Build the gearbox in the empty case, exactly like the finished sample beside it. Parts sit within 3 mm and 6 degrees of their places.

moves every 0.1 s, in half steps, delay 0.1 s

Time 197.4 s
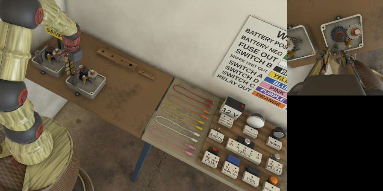C554 R454758469499600497578500438039e438617396

R565438522
R594464533500500500500
R606484537
R610496536
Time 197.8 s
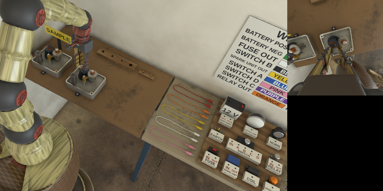C554 R471749475498600497578500438025e443617399

R607504535501500497500
R608510537
R608514537503500497500
R610518536
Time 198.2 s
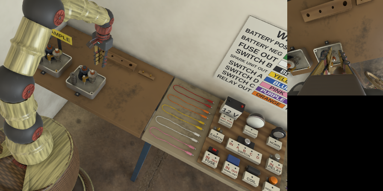C554 R491751482498600498578500438024e451621406

R610520536
R608522537
R606524537503500497500
R605526536
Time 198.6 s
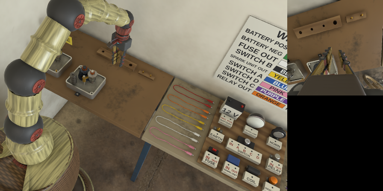C554 R516756491498600498578500438024e467631418

R605526536
R604532536
R602538537
R593544531503500497500
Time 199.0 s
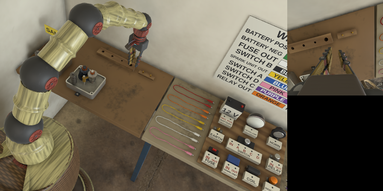C554 R535762497499600499578500438024e477640424

R579548528
R553544518
R525534510
R508518504
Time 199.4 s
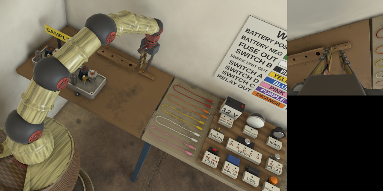C554 R549771503499600499578500438024e488653430

hold
hold
hold
hold
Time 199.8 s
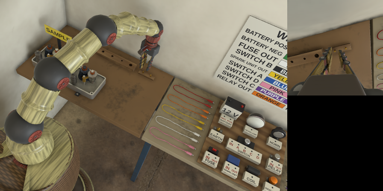C554 R550773503500600500578500438024e489655431

hold
R497496499
R496496499
hold
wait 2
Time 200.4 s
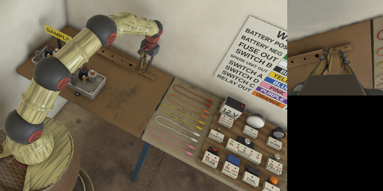C554 R550773503500600500578500438024e489655431

R499506498
R499516498
R499528498
R500532500
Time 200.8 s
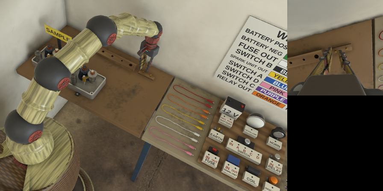C554 R550776503500600500578500438024e489656432

R499530498
R499520498
R499508496
hold
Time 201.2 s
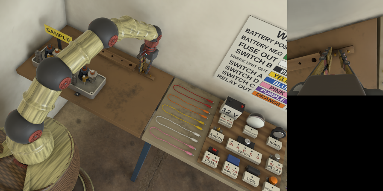C554 R550782503500600500578500438024e490660433

hold
R497496499500500500476
hold
hold
hold
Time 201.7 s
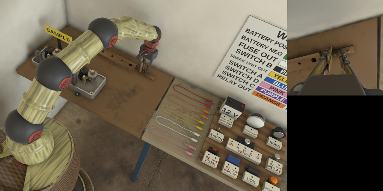C554 R550782503500600500578500438024e490660433

hold
hold
hold
hold
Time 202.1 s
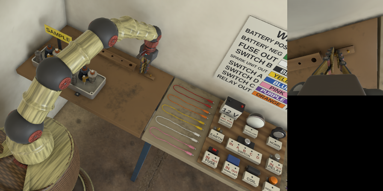C554 R550782503500600500578500438007e490660433

hold
hold
hold
hold
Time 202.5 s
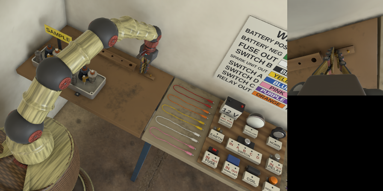C554 R550782503500600500578500438007e490660433

R499484498
R496468495
R480448484
R457440468
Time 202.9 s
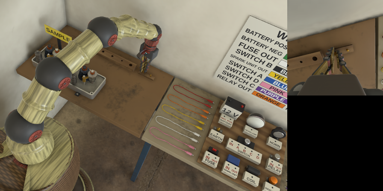C554 R548777502500600500578500438006e489656431

R434440451
R418454440
R412466435
R409474434
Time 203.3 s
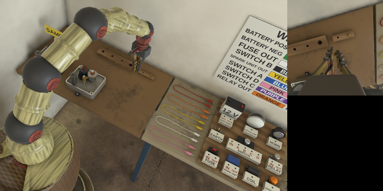C554 R533767491501600501578500438006e478640422

R409478432
R408482430
R408484430
R408486430
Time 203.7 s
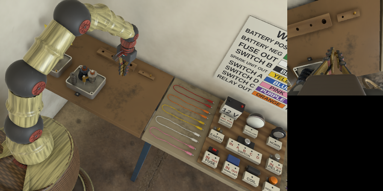C554 R514764477501600501578500438006e465628411

R409488432
R409490432
R410496430
R411502431
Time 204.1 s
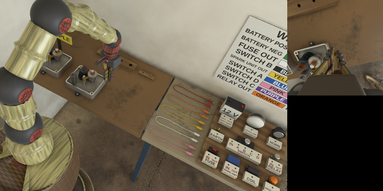C554 R498762465501600501578500438006e457622402

R416514436
R429522446
R453528463
R479526482
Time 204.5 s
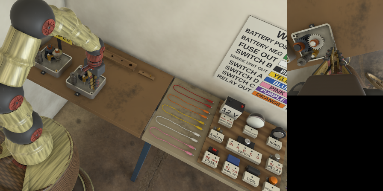C554 R482766453501600500578499438006e448618394

R495514493501500502500
hold
hold
hold
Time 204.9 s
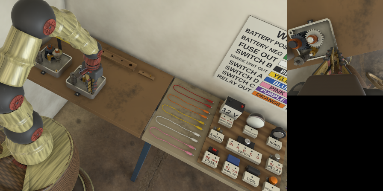C554 R480769452500600500578500438006e448619394

R499498498
hold
hold
hold
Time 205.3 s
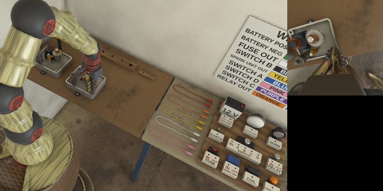C554 R480769452500600500578500438006e448619394

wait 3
R502496495
hold
hold
R501498497
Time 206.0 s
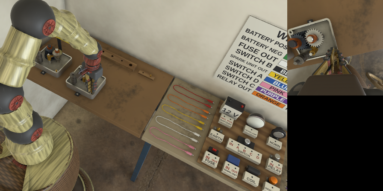C554 R480769452500600500578500438006e448619394

hold
hold
R501502497
R501506497501500502500
R504510499503500503500
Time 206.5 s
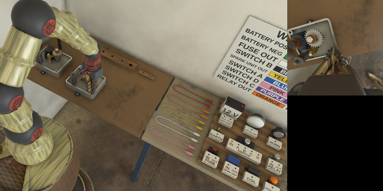C554 R480770452500600500578500438006e448619394

R504508499
R501506497
R499502498
R499502498
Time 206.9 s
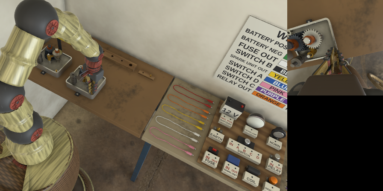C554 R481772452499600502578502438006e449620395

R501504497
R501506497
R501506497
R501506497
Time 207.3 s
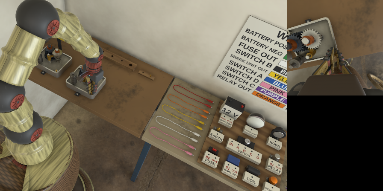C554 R481774452499600502578502438006e450621396

R499504498
R499502498
hold
hold
R501500496501500502510
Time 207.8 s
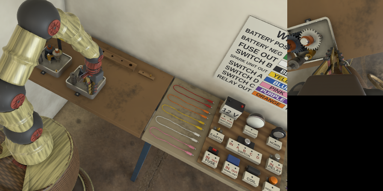C554 R481774452499600502578502438006e450621397

R501500496501500502508
hold
hold
hold
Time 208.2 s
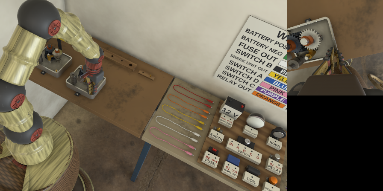C554 R481774452498600502578503438007e450621397

hold
R499490498
R501480497
R510460503
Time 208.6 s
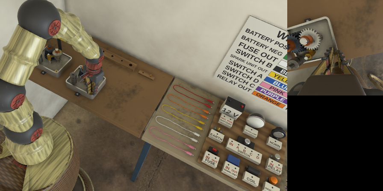C554 R481774452498600502578503438015e450621397

R525442512
R550436527499500498509
R573450538
R588468548
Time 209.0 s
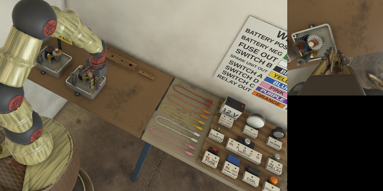C554 R485764455499600502578502438015e449618393

R594480552
R596488551
R596492551
R594496552499500498500
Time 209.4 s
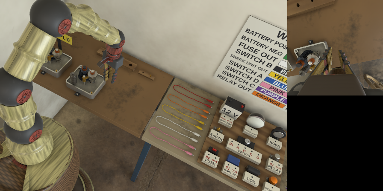C554 R504760465498600501578502438024e459622401

R594500552
R594504552
R596506551
R594508552501500497500
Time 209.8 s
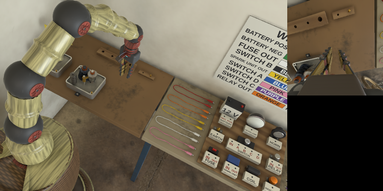C554 R524760477498600500578502438024e471630411

R594510552501500496500
R592514551
R592518551
R587526548
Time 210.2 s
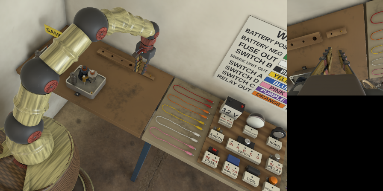C554 R544763488499600500578501438024e483641420

R576534542
R553536530
R527532518
R508520506
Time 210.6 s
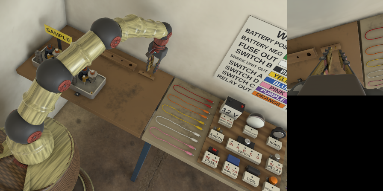C554 R560770496499600499578501438024e494656428

hold
R497496499
hold
hold
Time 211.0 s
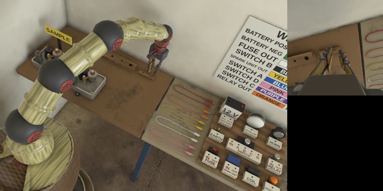C554 R561773497500600500578500438024e495658429

hold
hold
R496496499
hold
